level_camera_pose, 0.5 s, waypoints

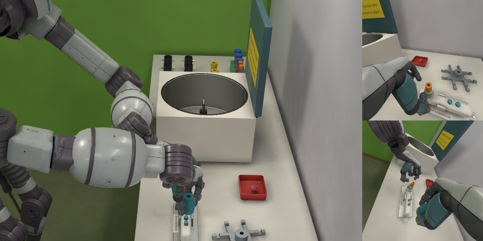R 42 1020 1195, 1 100 0, 44 0 90, 30, tips 22 29 153, 30 78 154, 6 80 155. L 35 1104 1385, 25 89 -39, -82 -1 -57, 24, tips 24 -28 133, 25 -89 135, 9 -54 93. Base. Camera 1215, 1 53 85, 100 -3 0
R510755549501600500544500590030t500500500i500500500m500500500 L509776596525589461418499443024t500500500i500500500m500500500 B500500500

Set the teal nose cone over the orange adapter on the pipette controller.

R511755551500600500463500593015t499517496i500495499m501488495 L493769618540569440417499444024m500500499
